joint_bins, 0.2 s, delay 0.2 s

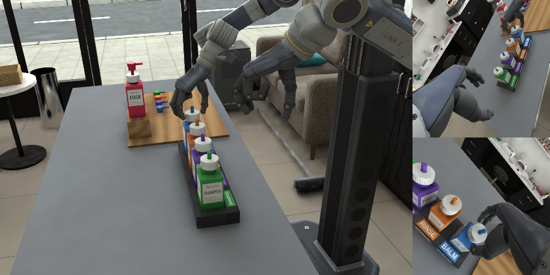R joints 20 58 -83 104 26 -88 64, 462 9 157, 0 -1 -100, 98 19 0, 52, tips 15 13 124, 24 79 125, 6 80 125, -10 42 58, -22 41 53. L joints 88 79 -60 91 105 -93 -40, 405 410 325, 0 -1 -100, -71 70 0, 59, tips 15 -9 125, 24 -83 126, 6 -83 125, -10 -40 66, -21 -39 60. Torso joints 648. Base. Camera 683 1043 627, -22 -86 -46, -96 26 -3

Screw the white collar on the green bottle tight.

138 139 129 109 197 158 27 141 128 128 128 128 128 128 128 128 128 128 128 130 128 128 129 131 125 123 144 111 141 159 138 129 126 128 128 128 128 129 128 128 128 128 128 128 128 128 128 128 128 128
